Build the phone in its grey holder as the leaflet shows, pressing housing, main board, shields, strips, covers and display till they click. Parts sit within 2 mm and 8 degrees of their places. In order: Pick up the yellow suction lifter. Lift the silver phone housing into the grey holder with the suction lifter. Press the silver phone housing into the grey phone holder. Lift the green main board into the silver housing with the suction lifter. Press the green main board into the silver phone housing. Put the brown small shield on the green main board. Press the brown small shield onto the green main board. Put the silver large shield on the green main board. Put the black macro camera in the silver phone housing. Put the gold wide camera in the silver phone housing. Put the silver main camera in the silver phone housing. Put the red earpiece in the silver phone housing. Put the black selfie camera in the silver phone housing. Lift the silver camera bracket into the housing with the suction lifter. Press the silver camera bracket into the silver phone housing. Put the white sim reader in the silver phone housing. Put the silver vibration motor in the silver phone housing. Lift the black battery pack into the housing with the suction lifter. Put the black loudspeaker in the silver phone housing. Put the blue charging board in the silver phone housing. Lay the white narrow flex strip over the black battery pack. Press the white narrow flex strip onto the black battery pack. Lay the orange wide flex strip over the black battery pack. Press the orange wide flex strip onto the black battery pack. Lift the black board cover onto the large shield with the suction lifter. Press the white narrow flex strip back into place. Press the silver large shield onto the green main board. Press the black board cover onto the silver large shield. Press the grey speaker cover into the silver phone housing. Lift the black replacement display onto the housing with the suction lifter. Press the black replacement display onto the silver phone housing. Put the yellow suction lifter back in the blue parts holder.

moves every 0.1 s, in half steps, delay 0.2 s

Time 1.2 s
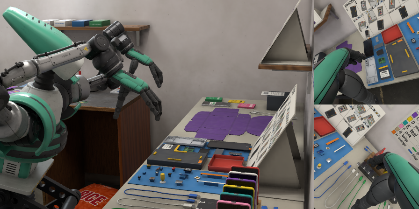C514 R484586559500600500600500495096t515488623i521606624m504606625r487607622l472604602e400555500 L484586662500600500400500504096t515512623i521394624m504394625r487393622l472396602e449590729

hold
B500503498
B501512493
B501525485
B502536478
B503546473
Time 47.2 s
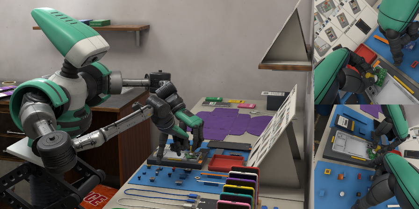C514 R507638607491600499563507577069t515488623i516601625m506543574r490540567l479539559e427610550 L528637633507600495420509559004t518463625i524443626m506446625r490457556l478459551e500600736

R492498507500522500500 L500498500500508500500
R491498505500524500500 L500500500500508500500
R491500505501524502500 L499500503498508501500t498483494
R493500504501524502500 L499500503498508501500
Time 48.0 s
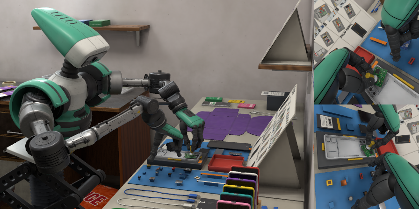C514 R505638609491600502585507553069t515488623i516601625m506543574r490540567l479539559e422609548 L529637634507600494427509568004t517464625i524443626m506446625r490457556l478459551e499601738

L501500502497508499500t497483494i497513495
R501500502500500500500 L501498502498508501500
L500498500500508500500
L500498500500508500500t498485495i498512496m500504497
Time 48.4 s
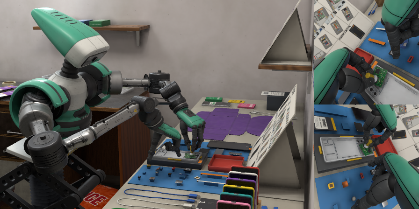C514 R504638610491600503589507546069t515488623i516601625m506543574r490540567l479539559e422609548 L529637634507599492431510572004t517464625i524444626m506446625r490457556l478459551e499601739

L500500500500508500500t498488496i498510496
L501500502500506500500t499488496
L501498502500506500500t501488496i498508497
L500498500498508501500t503487496
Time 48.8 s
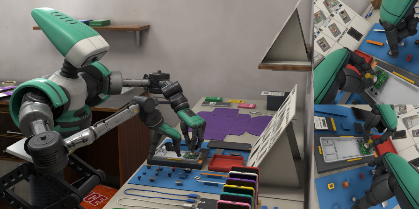C514 R504638610491600503589507545069t515488623i516601625m506543574r490540567l479539559e422609548 L529637634506600492436510576004t513464625i524446626m507444625r490457556l478459551e499602740

L500500500498508501500
L498500501500508500500
L498500501500508500500
L500500500500508500500t504487496m499507497
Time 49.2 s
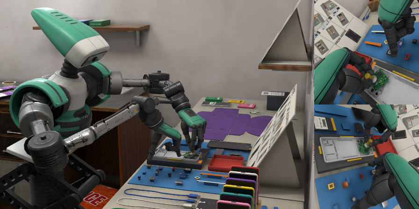C514 R504638610491600503589507546069t515488623i516601625m506543574r490540567l479539559e422609548 L529637634506599491439510579004t512464625i525446625m507443625r490457556l478459551e499602741

L501500502500508500500
L501498502500506500500
L500498500498506501500t505487496
L500498500498508501500
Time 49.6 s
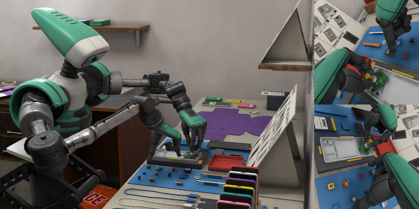C514 R504638610491600503589507546069t515488623i516601625m506543574r490540567l479539559e422609548 L529637634505599491445510583004t513464625i525446625m506444625r490457556l478459551e498602741

L501500502500508500500e499494504
L501500502500508500500t505485495i497508497
L500498500500506500500
L500498500500504500500
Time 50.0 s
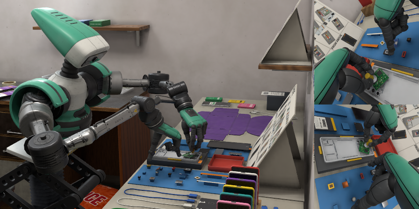C514 R504638610491600503589507546069t515488623i516601625m506543574r490540566l479539559e422609548 L529637634504599490450511586004t514464625i525446626m506444625r490457556l478459551e498602742

hold
L498500501t504484495i497509496m500507497
hold
Li497510496
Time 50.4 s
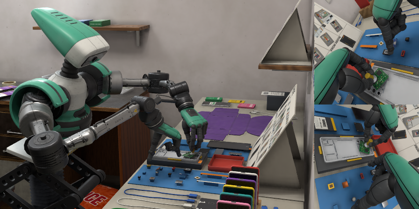C514 R504638610491600503589507546069t515488623i516601625m506543574r490540567l479539559e422609548 L529637634504599490452511587004t515464625i524445626m506444625r490457556l478459551e498602742

hold
hold
Lt504483494
Li497511496
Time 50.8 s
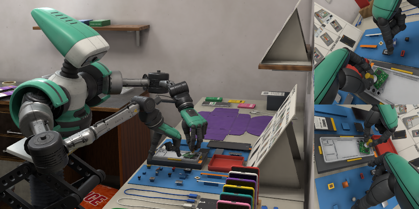C514 R504638610491600503589507546069t515488623i516601625m506543574r490540567l479539559e422609548 L529637634504599490452511587004t515464625i524445626m506444625r490457556l478459551e498602742

Lt503482494
Li497512495m499507496
hold
hold
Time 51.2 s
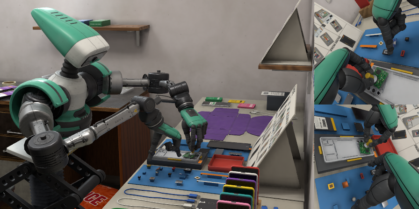C514 R504638610491600503589507546069t515488623i516601625m506543574r490540567l479539559e422609548 L529637634504599490452510587004t516464625i524444626m506445625r490457556l478459551e498602742

hold
hold
hold
hold
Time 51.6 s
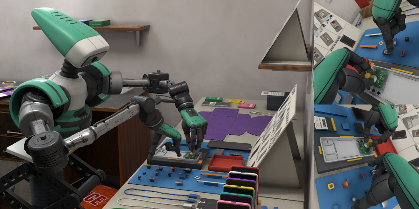C514 R504638610491600503589507546069t515488623i516601625m506543574r490540567l479539559e422609548 L529637634504599490452510587004t516464625i524444626m505445625r490457556l478459551e498602742

hold
hold
Lt501483494m501506498
hold
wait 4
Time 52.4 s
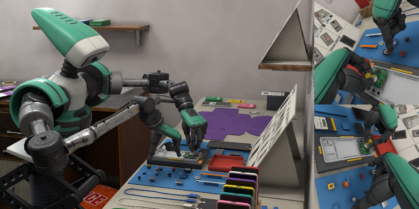C514 R504638610491600503589507546069t515488623i516601625m506543574r490540567l479539559e422609548 L529637634504599490452510587004t516464625i524444626m506445625r490457556l478459551e498602742

Lt500486495i498511496m499505497
Lt499488496i498510497m500504498
hold
Lm500504498
Lt500487496
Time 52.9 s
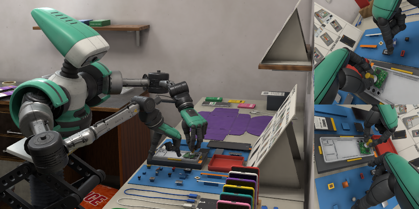C514 R504638610491600503589507546069t515488623i516601625m506543574r490540567l479539559e422609548 L529637634504599490452510587005t515464625i524444626m506445625r490457556l478459551e498602742

hold
hold
hold
hold
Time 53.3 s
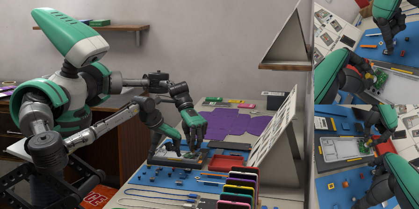C514 R504638610491600503589507546069t515488623i516601625m506543574r490540567l479539559e422609548 L529637634504599490452510587005t514464625i524445626m506444625r490457556l478459551e498602742

hold
hold
Lt503488496i498508497
Lt503489497i498507497
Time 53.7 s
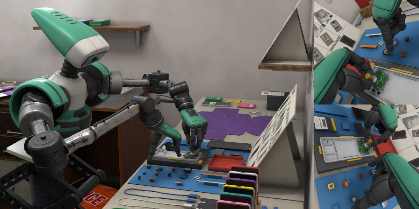C514 R504638610491600503589507546069t515488623i516601625m506543574r490540567l479539559e422609548 L529637634504599490452510587004t514464625i524445626m506444625r490457556l478459551e498602742

Lt503490497m500504498
Lt502490497
hold
hold
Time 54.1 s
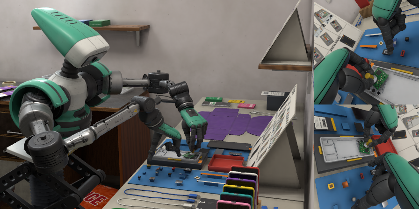C514 R504638610491600503589507546069t515488623i516601625m506543574r490540567l479539559e422609548 L529637634504599490452510587005t515464625i524445626m506444625r490457556l478459551e498602742

Lm500503499
hold
hold
hold
hold
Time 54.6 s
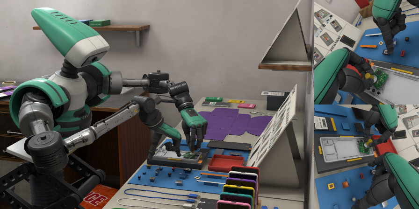C514 R504638610491600503589507546069t515488623i516601625m506543574r490540567l479539559e422609548 L529637634504599490452510587005t515464625i524445626m506444625r490457556l478459551e498602742

hold
hold
Lt502489497m500504498
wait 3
R501500496500492500500 L500500500500496500500
R504500492500486500500 L500500500500494500500
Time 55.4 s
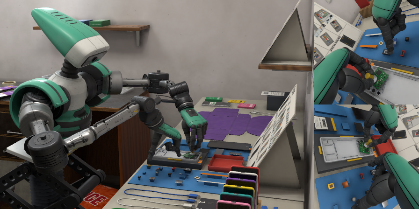C514 R504638610491600503589507546069t515488623i516601625m506543574r490540567l479539559e422609548 L529637634504599490452510587005t515464625i524445626m506444625r490457556l478459551e498602742

R506498492500482500500e502494499 L498498501500492500500
R506498492500480500500 L498498501500492500500
R505498490500480500500 L500498500500492500500t503488496
R504500492500480500500 L500500500500492500500
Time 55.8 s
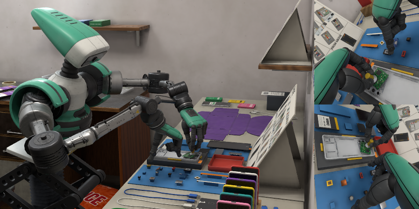C514 R505638609490600502583507555069t515488623i516601625m506543574r490540567l479539559e422608548 L529637634504599490448510585005t515464625i524445626m506444625r490457556l478459551e498601742

R506500492499480498500 L499500498501492502500
R506498492499480498500 L499500498501492502500
R504498492500482500500 L500498500502494499500
R504498492500486500500 L498498501502494499500
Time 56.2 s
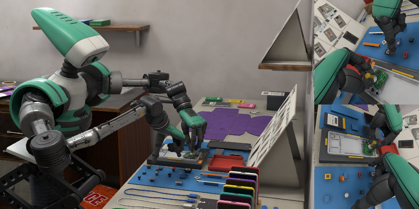C514 R506638607491600500574506567069t515488623i516601625m506543574r490540567l479539559e424609549 L529637634504600491443510581005t515464625i524444626m506444625r490457556l478459551e498601741

R503500497500492500500 L498498501500492500500
R500500500 L498498501500492500500
L497500499500492500500
L499500498500492500500
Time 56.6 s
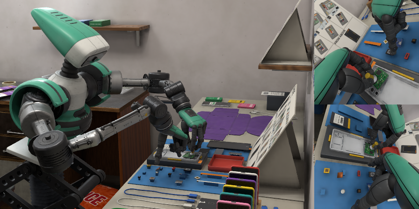C514 R507638606491600500568507573069t515488623i516601625m506543574r490540567l479539559e425609549 L529637634505600492438509578005t515464625i524444626m506444625r490457556l478459551e499601741

L500500500500492500500
L500498500501492502500
L498498501501492502500
L500498500502492499500
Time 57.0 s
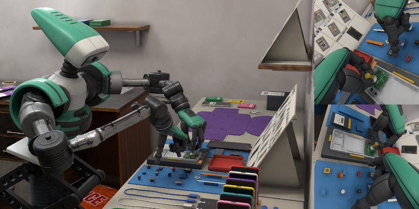C514 R507638606491600500568507573069t515488623i516601625m506543574r490540567l479539559e425609549 L529637634505600492434509574005t515464625i524444626m506444625r490457556l478459551e499601740

L500500500502492499500
L500500500500494500500
L498500501500494500500
L498498501500492500500
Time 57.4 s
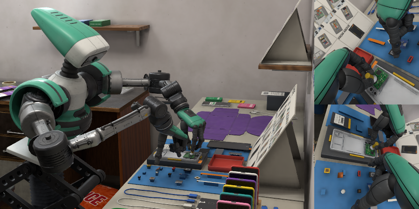C514 R507638606491600500568507573069t515488623i516601625m506543574r490540567l479539559e425609549 L529637634505600493429508570005t515464625i524444626m506444625r490457556l478459551e499601739

L497498499500492500500
L499498498500492500500
L500500500
hold
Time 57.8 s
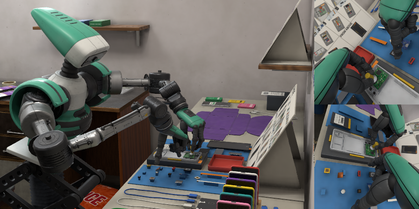C514 R507638606491600500568507573069t515488623i516601625m506543574r490540567l479539559e425609549 L528637634505600493425508566005t515464625i524444626m506444625r490457556l478459551e499601738

hold
hold
R510508512 L498504501500502500500
R521516525 L498508501
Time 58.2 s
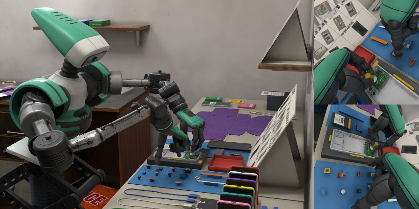C514 R507638606491600500568507573069t515488623i516601625m506543574r490540567l479539559e425609549 L529637634505600493424508565005t515464625i524444626m506444625r490457556l478459551e499601738

R527520533 L499508503500502500500
R529520533 L501506502
R524516530
R521512525
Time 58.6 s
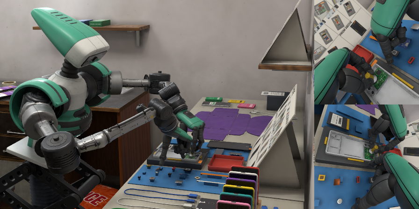C514 R512642612490600500568507573069t515488623i516601625m506543574r490540566l479539559e431611553 L529639634505600493425508566005t515464625i524444626m506444625r490457556l478459551e499602738

R519508521
R519510519i500506498
R513504513
Ri499508497
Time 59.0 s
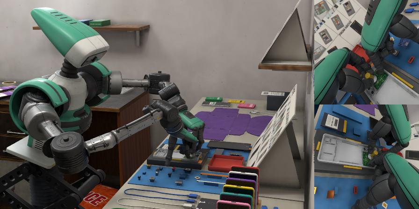C514 R516644617491600500568506573069t515488623i516600626m506543574r490540566l479539559e436613556 L528639634505600493425508566005t515464625i524444626m506444625r490457556l478459551e499602738

Ri499507497
hold
R498502501
R492498502i500507497
R486496502
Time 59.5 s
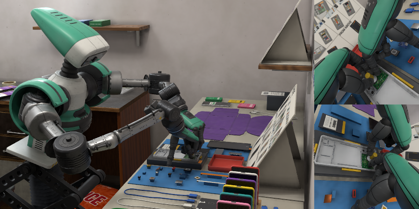C514 R517644617491600500568506573071t515488623i515604624m506543574r490540566l479539559e437613557 L528639634505600493425508566005t515464625i524444626m506444625r490457556l478459551e499602738

R486496502
R488496502 L500500500
R494500500i500501500
R498506501i500499500
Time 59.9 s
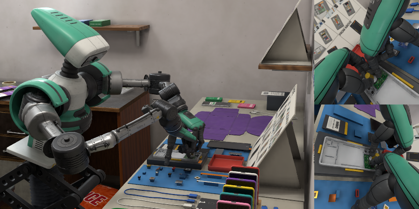C514 R514643618491600500568506573072t515488623i515606623m506543574r490540566l479539559e435613556 L529639634505600493425508566005t515464625i524444626m506444625r490457556l478459551e499602738

R500510500
R500510500
R499510498
R497512499i500499501
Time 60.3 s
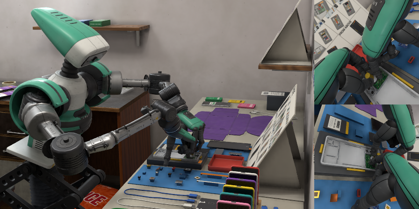C514 R514645618491600500568506573072t515488623i515607623m506543574r490540566l479539559e435613555 L528639634505600493425508566005t515464625i524444626m506444625r490457556l478459551e499602738

R498512501
Ri500498501
hold
Ri500498501
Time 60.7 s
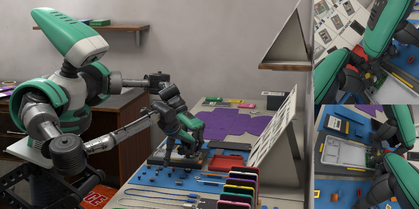C514 R514645618492600501568505573072t515488623i515607623m506543574r490540566l479539559e434614555 L528639634505600493425508566005t515464625i524444626m506444625r490457556l478459551e499602738

hold
R500512500i501497501e504494501
hold
R497516499
Ri500499500 L500498500
R497516499
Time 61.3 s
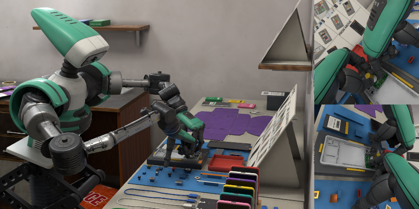C514 R514645618493600501568504573071t515488623i516605624m506543574r490540566l479539559e434613555 L528639634505600493425508566005t515464625i524444626m506444625r490457556l478459551e499602738

hold
hold
L502496499504500505500t502487496i498509496m500506497
Ri500501500 L505494496509500510500t503483494i497511495m499508496
L506494494512500511500t503482494e505480477
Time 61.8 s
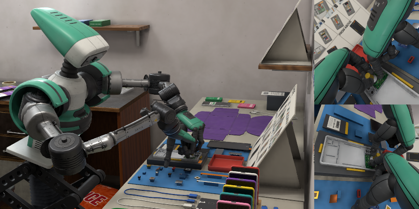C514 R515645618493600502568503573071t515488623i515604624m506543574r490540566l479539559e434613555 L528639634505600493425508566005t515464625i524444626m506444625r490457556l478459551e499602738

L506492494512500511500i497511496
L507490496510500512500m500507497
R498516501 L507488496510500512500
L507486496507500510500
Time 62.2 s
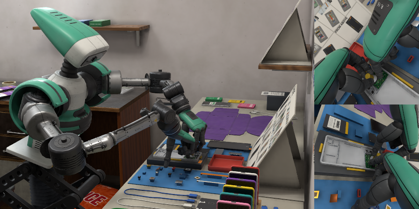C514 R514645618493600502568504573072t515488623i515606623m506543574r490540566l479539559e433613555 L529639633496600502425496566004t515464625i524445625m505445625r490457556l478459551e501599732

L505482496504500505500
L506486504503500503500
R500514500i500498501 L507482510
R500502500 L507486508
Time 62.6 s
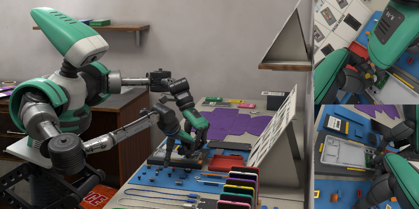C514 R514645618493600502568503573072t515488623i515607623m506543574r490540566l479539559e433613555 L529636633490599506426489566004t516464625i524445626m506445625r490457556l478459551e501597729

R497490499
R492480494
R485474486
R476474478
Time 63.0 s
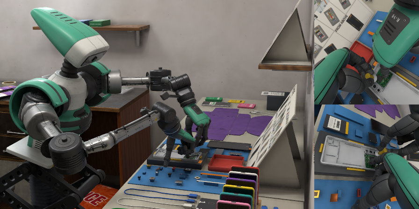C514 R514645618492600501568505573072t515488623i515606624m506543574r490540566l479539559e434613555 L530634634490599507426488566004t516464625i524445626m506445625r490457556l478459551e501596730

R474480472i500501500
R484490482
Lt501482494
R500500500
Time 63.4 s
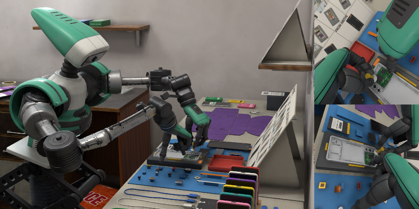C514 R510639613491600500568506573071t515488623i515605624m506543574r490540566l479539559e430610552 L530634634490599507426488566004t516464625i524445626m506445625r490457556l478459551e501596730

L500500500
Rt500503501i500497501 L501498502500502500500
Rt500508501i500492501 L502490518499508498500t502485495i498509497m500506497
Rt500511501i500488501 L506482540497514497500t502486495
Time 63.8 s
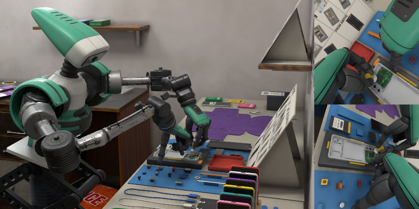C514 R509639612491600500568507573071t515488623i515604624m506543574r490540566l479539559e430610552 L530634634489599507426488566004t515464625i524445626m506445625r490457556l478459551e501596730

Rt500511501i500490500 L513486567494524496500t502487496i498508497m500505497
Rt500510498 L516494589494532496500t502488496
Rt500511492i500493491 L517498600494536496500e468510598
R498498501t500512485i500489484 L517500600492538496500e462508592
